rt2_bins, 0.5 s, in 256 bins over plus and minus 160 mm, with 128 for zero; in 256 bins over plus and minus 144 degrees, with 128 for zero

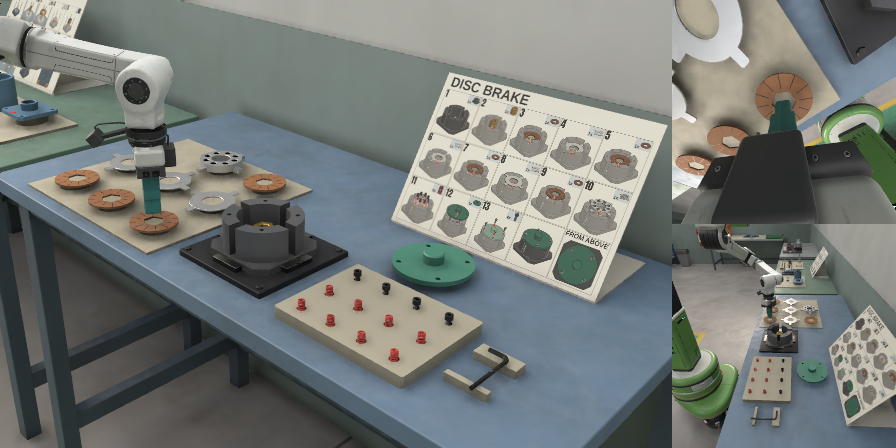R 569 57 45, 0 0 -100, -50 -86 0, 0. Base. Camera -156 -1061 641, 66 61 -43, 69 -73 3

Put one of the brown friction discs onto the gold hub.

0 128 128 121 128 128 128 255 128 128 128
